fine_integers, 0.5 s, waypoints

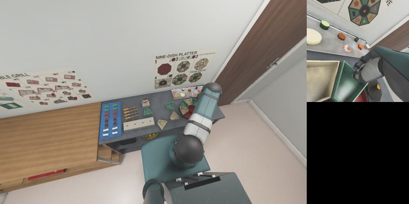R 558 -446 53, 4 -4 -100, 73 -68 6, 0, tips 15 40 124, 21 52 124, 2 50 125. Base. Camera 10 158 985, 55 -11 -83, -20 -98 0
55790,-44576,5329,28278,12343,310,0,1459,3950,12389,2117,5175,12442,155,5049,12458,0,0,0

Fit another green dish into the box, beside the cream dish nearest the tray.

56087,-44395,4709,27659,12710,52,0,1476,6847,10990,1948,3464,11615,550,3765,11687,2,0,-2
